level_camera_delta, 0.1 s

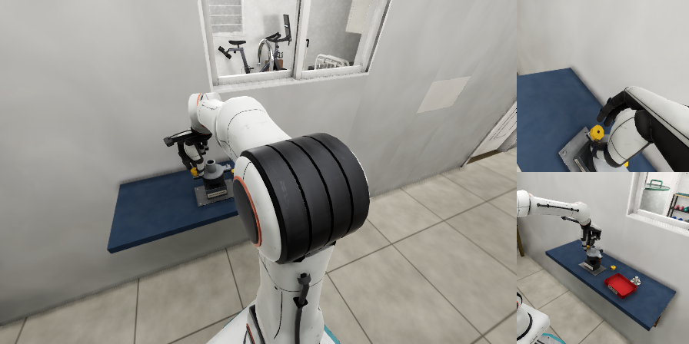R -235 467 589, 1 100 0, -66 1 75, 45, tips 21 33 176, 34 99 178, 9 100 177, -14 57 88, -31 57 78. Base. Camera 613, 0 64 77, 100 0 0

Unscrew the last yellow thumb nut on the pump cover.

R499499509501519500501t500500500i500501500m500499500r500500503l500500504 B500500500
